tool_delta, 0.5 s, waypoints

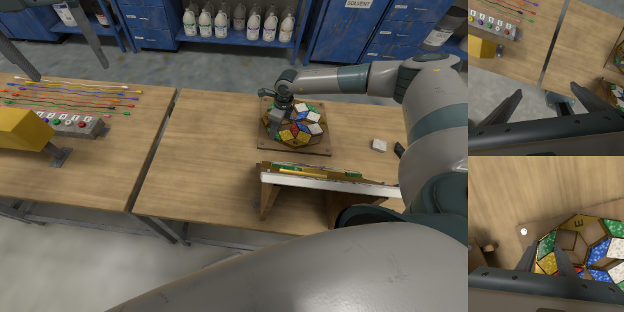R 178 692 568, 0 100 0, 50 0 87, 43. L -357 266 400, 0 100 0, 94 0 34, 128. Base. Head -20 57. Camera 735, 0 84 54, 100 0 0

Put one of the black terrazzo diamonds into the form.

R461511465500500507506 L500500500500500500500 B500500500 E500500
